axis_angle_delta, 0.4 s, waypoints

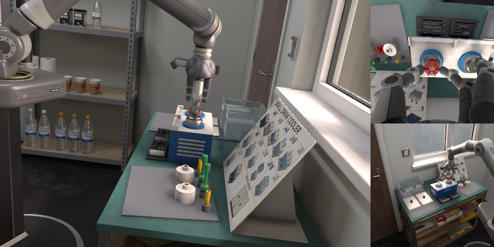R 630 290 196, -1 3 -100, -41 91 3, 35, tips 0 -31 176, 30 106 171, 0 28 178, -30 107 171. Base. Camera 1107 -781 507, -41 86 -31, 88 46 11

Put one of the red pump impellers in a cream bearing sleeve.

position: 0.0 -0.1 -1.1; gripper: 2.0; thumb: 0.0 0.4 -0.1; index: 0.0 0.1 -0.1; middle: 0.0 -0.6 -0.1; ring: 0.0 0.6 -0.4
